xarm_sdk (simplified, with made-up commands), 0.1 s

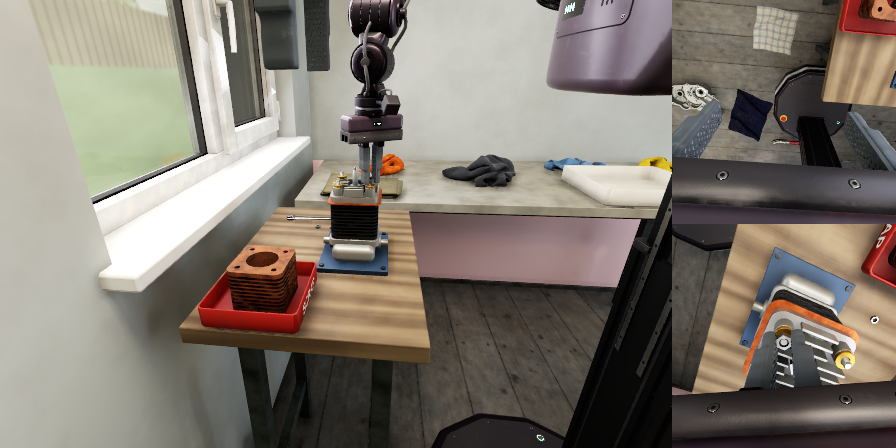R 398 -165 193, 0 0 -100, 88 48 0, 12. L 434 227 399, 0 0 -100, 0 -100 0, 110. Base. Camera 369 512 383, 14 -91 -40, -99 -14 -2
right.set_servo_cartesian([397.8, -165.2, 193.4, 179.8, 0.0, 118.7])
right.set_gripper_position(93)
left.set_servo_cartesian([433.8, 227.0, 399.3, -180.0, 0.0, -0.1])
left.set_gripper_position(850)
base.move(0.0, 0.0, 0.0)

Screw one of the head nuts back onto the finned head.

right.set_servo_cartesian([397.9, -165.1, 193.8, 179.9, -0.1, 116.7])
right.set_gripper_position(0)
left.set_servo_cartesian([433.9, 227.2, 399.2, -180.0, 0.0, -0.1])
